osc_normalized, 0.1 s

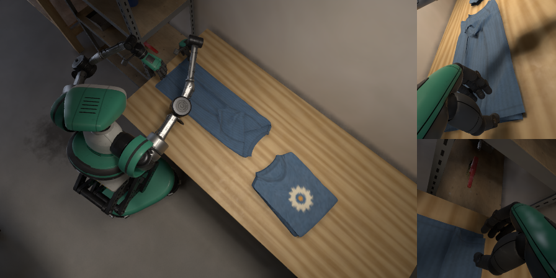R 722 -25 885, -4 -7 -100, 41 91 -8, 34, tips 15 22 124, 21 71 125, 4 71 126, -12 72 122, -28 73 109. L 530 34 885, 0 -10 -99, -10 99 -10, 34, tips 15 -22 125, 21 -71 125, 4 -71 126, -13 -72 122, -28 -74 109. Base. Camera 52 -612 2077, 26 17 -95, 55 -84 0

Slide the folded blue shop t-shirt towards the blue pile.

[0.009, 0.034, -0.056, 0.003, -0.004, 0.010, 0.27, 0.000, 0.000, 0.000, 0.000, 0.000, 0.000, 0.000, 0.000, 0.000, 0.000, 0.000, 0.000, 0.000, 0.000, 0.000, 0.002, -0.001, -0.054, 0.000, 0.000, 0.000, 0.25, 0.000, 0.000, 0.000, 0.000, 0.000, 0.000, 0.000, -0.006, 0.000, 0.000, -0.007, 0.000, 0.000, 0.000, 0.000, 0.000, 0.000, 0.000]
